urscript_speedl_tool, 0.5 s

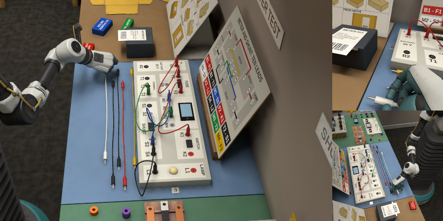R -200 1107 1396, 2 85 53, 100 -2 0, 1, tips 18 35 106, 19 56 108, 7 45 63, -10 42 57, -22 41 51. Base. Camera 1131, 2 69 72, 100 -3 0

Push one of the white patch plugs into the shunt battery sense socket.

speedl(in_tool([-0.028, 0.033, -0.104, -0.06, -0.32, -0.02]), a=5)
rq_move(255)
set_thumb([0.001, 0.009, -0.002])
set_index([0.001, -0.006, -0.004])
set_middle([0.000, 0.000, 0.000])
set_ring([-0.002, 0.002, 0.000])
set_little([0.000, 0.000, 0.000])
set_base([0.000, 0.000, 0.000])
